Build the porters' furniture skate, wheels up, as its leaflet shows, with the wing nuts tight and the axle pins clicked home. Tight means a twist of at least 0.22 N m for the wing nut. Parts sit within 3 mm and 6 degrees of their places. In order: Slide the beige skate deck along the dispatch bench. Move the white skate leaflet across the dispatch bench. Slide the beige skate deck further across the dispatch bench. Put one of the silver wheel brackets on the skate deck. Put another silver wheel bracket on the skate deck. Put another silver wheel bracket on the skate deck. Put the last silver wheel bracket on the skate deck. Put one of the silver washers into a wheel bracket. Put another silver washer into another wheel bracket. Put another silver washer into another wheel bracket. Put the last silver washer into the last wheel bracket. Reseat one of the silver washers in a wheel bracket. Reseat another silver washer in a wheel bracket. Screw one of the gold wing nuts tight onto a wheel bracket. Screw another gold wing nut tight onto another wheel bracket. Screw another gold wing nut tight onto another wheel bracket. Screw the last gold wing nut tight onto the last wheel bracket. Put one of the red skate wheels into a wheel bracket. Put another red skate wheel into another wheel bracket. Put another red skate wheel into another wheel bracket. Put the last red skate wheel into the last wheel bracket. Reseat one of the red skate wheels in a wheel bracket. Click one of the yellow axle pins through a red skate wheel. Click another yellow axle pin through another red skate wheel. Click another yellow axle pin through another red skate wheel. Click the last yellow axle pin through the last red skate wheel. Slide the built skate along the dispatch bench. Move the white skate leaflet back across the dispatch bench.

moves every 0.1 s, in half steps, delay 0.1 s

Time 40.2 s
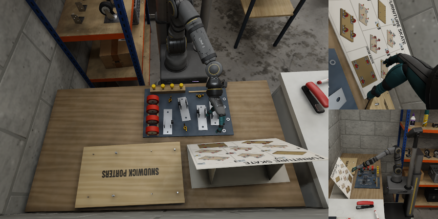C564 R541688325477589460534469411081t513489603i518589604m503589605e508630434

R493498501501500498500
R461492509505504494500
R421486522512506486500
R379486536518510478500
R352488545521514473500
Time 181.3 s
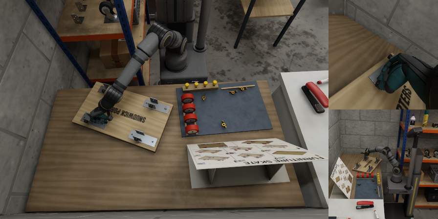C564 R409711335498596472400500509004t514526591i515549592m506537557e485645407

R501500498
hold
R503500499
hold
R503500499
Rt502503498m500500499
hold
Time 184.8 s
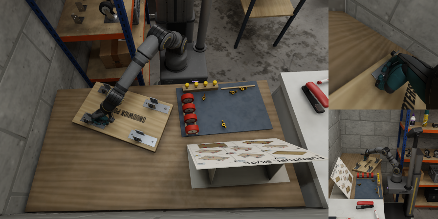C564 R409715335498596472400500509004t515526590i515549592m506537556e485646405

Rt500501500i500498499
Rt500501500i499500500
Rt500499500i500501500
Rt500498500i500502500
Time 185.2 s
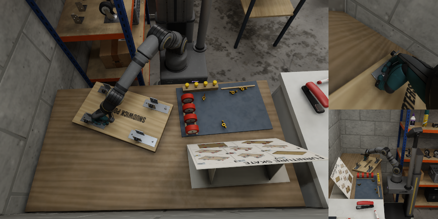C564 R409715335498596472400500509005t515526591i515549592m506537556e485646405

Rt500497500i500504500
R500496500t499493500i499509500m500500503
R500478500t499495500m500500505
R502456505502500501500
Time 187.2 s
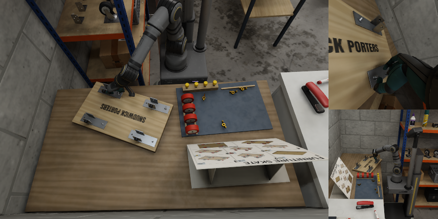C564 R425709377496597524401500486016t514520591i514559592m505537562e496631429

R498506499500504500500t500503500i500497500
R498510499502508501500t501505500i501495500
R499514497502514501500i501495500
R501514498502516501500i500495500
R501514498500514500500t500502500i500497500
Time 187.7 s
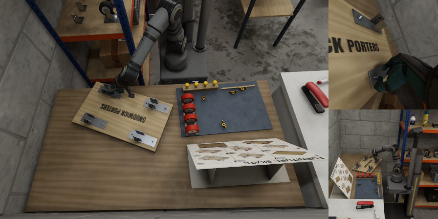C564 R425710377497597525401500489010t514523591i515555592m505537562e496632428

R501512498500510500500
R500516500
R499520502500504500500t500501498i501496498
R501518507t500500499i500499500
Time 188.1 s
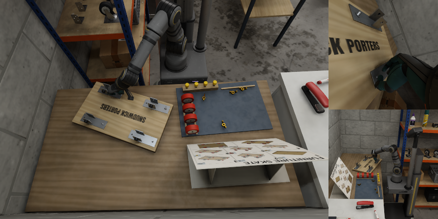C564 R425713377499597525400500496006t515526591i515552592m505537562e495633425

R501512512t500500499i500498499
R501506516t500501501i499502501
R501502521
R501500523
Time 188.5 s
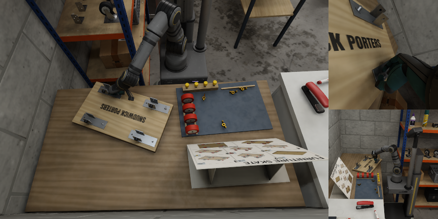C564 R425715379499597525400500496005t515526590i515551591m505537562e495633425

R501498523
R501498519
hold
R500500504
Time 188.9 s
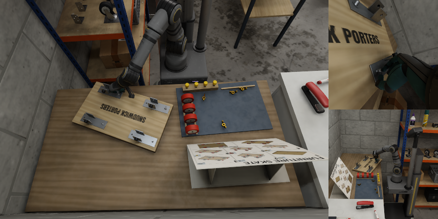C564 R425715382499597525400500496005t515527591i515552592m505537562e496632428

hold
hold
R500486500t500497500i500502500
R499472497t499492501i499508500
R500462491t499491500i499508499
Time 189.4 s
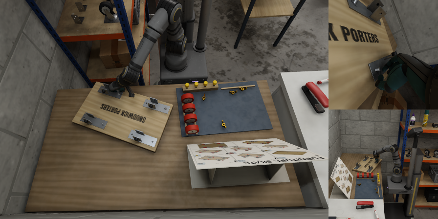C564 R425714383499597525400500496007t515526591i515553592m505537562e496632428

R499464484
R499474484
Rt500499500
hold
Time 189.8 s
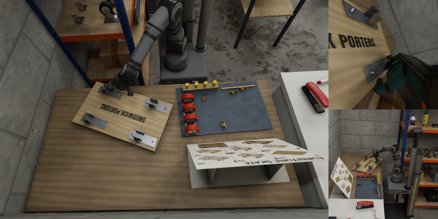C564 R425709381499597525400500496018t514518591i514560591m505537562e496631429

hold
hold
R498504504482478495500t500503500i500498501
R496510507463458492500t500503499i500498500
R495520509455450490500t501509497i502492497m500500498
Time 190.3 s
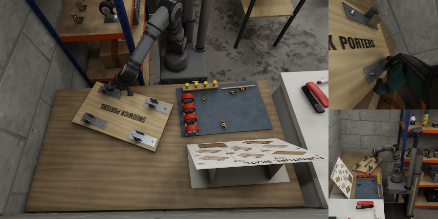C564 R425709381499597524400500495018t514518591i514560591m505537562e496631430

R496526507459456492500t500501500i500498500m500500501
R496522503473470495500t501505499i501494498m500500499
Rt500497501i499502501m500500501
Rt500498501
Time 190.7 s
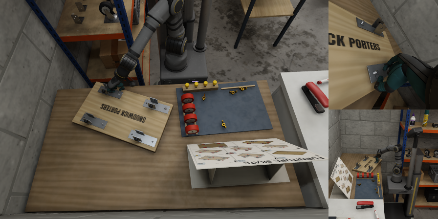C564 R425712381500600503404501472010t514523590i515555591m505536562e498630439

hold
hold
hold
R501506498
R501514498497500501500
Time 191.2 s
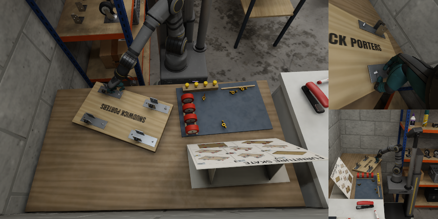C564 R424713381500600501405500469013t514522591i514557591m505536562e498629440

R501520498
R500520500
R500516500
R500510500500502500500
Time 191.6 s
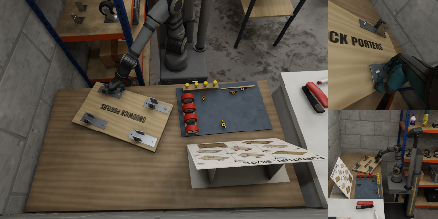C564 R424715381500600499405500469013t514521591i514557591m505537562e498630439

R501504498
hold
Ri500500501
hold
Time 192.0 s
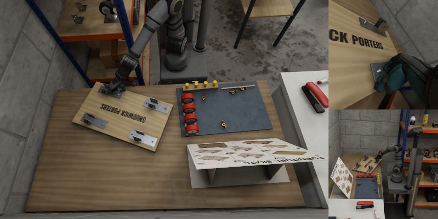C564 R425716381500600499405500469013t514522590i514557591m505536562e498630439

Rt500503500i500498501
R501502498500498500500t501505500i501495501
hold
Ri500495500
R500502500i500495500
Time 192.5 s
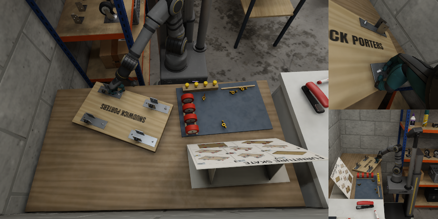C564 R425716381500600499405499469006t515526591i515552591m505536562e498630439

Rt500501500i500495500
Rt500502500i501496500
Rt499500499i500499499
Rt500501498i501498498m500500498
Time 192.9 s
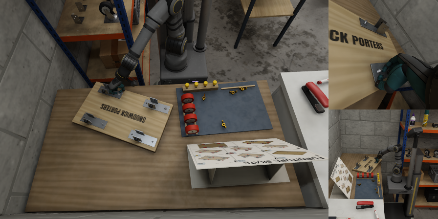C564 R424716381500600499405499469004t515526591i515549592m505536562e498630439

Ri500498499m500500497
Rt500503499i500497499
Rm500500497
hold
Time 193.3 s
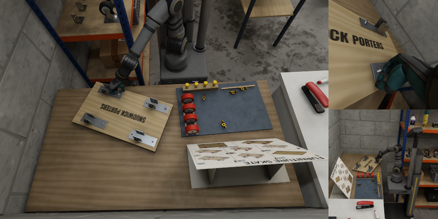C564 R425716381500600499405500469005t515526590i515549591m505537558e498630439

hold
R498492499m500500498
R501484498
R499476497
R501472498498500499500
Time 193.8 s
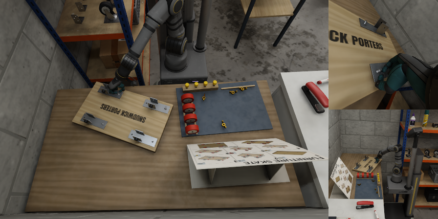C564 R425715381500600499405500469005t515526590i515549591m505537556e498630439

R501476494483500493500
R502480488468500488500
R502488483458500485500
R502494483456500484500
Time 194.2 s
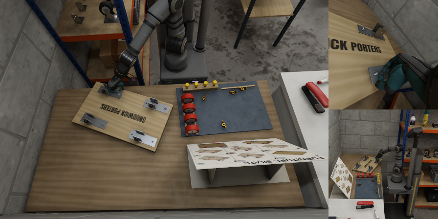C564 R425711380503599490405500469005t515526590i515549591m505537556e499629442

R500498487467502490500
hold
hold
hold
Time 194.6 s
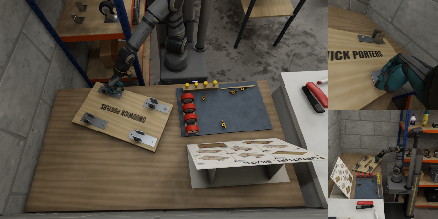C564 R425711378509596474405500469005t514526590i515549591m505537556e499629444

hold
hold
R499502497
R499506497
R499508497
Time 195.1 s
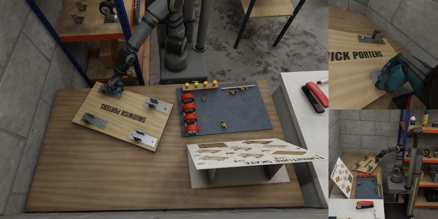C564 R425711377509596473405500469005t514526590i515549591m505537556e499629444

R498510499
R499508497
R500506496
hold
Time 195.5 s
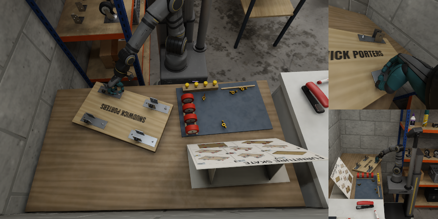C564 R425712377509596473405500469005t514526590i515549591m505537556e498629443

R501502494
R502502496
R501504498t501504499
hold
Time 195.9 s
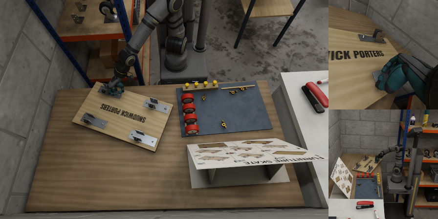C564 R425713377509596473405500470005t514526590i515549591m505537556e498629442

hold
hold
hold
R498502499
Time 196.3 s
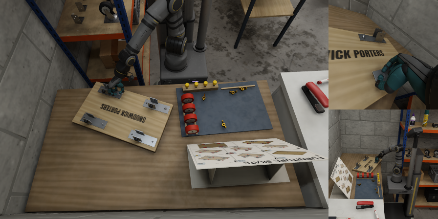C564 R425713377509596473405500469004t515526591i515549591m505537556e498629442

R498504499
R498508499
R500508500
R500510500
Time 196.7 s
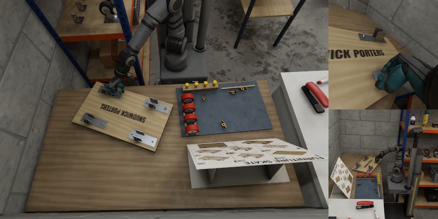C564 R425714377509596473405500470004t515526591i515549591m505537556e498629442

R500508500
hold
hold
hold
